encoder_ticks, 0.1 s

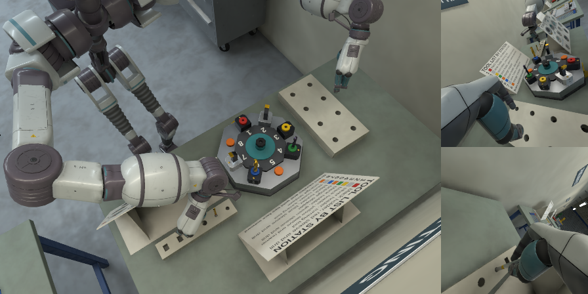R joints 127 29 -122 94 80 -101 131, 728 -224 113, -24 -13 -96, 28 -96 6, 0, tips 21 44 153, 24 70 155, 9 54 90. L joints 93 64 -56 74 107 -78 -55, 774 506 232, 1 -1 -100, -50 86 -1, 24, tips 22 -27 153, 22 -89 155, 8 -54 92. Torso joints 453. Base. Camera 1031 -276 1164, -37 28 -89, 71 70 -7
3493,2375,659,3112,2957,895,3543,0,21,44,153,24,70,155,9,54,90,3108,2775,1415,2889,3263,1164,1427,24,22,-27,153,22,-89,155,8,-54,92,453,0,0,2048

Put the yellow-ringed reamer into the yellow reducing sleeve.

3516,2382,669,3122,2970,876,3533,0,22,52,150,25,61,152,9,54,86,3108,2776,1415,2890,3263,1163,1428,24,22,-27,153,23,-89,155,8,-54,93,453,0,0,2048
